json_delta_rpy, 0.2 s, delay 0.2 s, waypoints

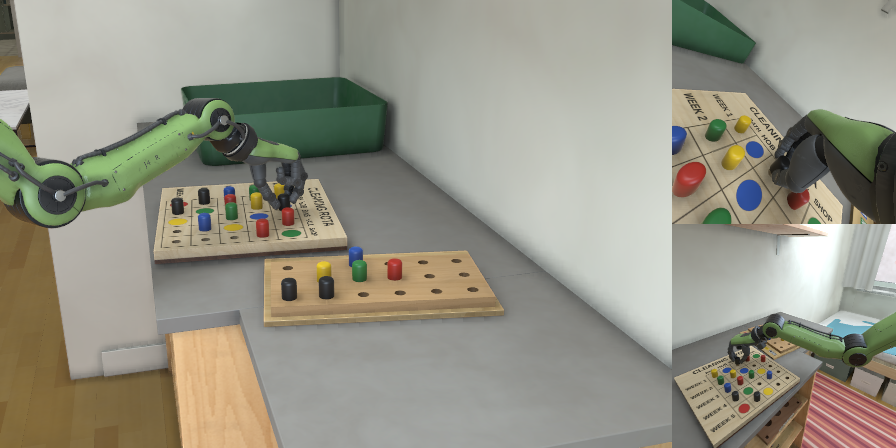R 708 -261 858, 22 -5 -97, 95 -21 22, 15, tips 15 31 124, 24 60 125, 6 61 125, -10 43 56. Base. Camera -211 -1211 1299, 70 63 -35, 66 -75 -1

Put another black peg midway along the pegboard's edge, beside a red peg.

{"arm": {"position": {"x": 0.0, "y": 0.0, "z": -10.0}, "rotation": {"roll": -0.2, "pitch": 0.0, "yaw": -0.2}, "thumb": {"thumb_x": 0.0, "thumb_y": -1.2, "thumb_z": 0.1}, "index": {"index_x": 0.0, "index_y": 1.0, "index_z": 0.0}, "middle": {"middle_x": 0.0, "middle_y": 1.1, "middle_z": 0.1}, "ring": {"ring_x": 0.0, "ring_y": -1.1, "ring_z": 1.0}}, "base": {"forward": 0.2, "left": 0.0, "turn_left": 0.0}}
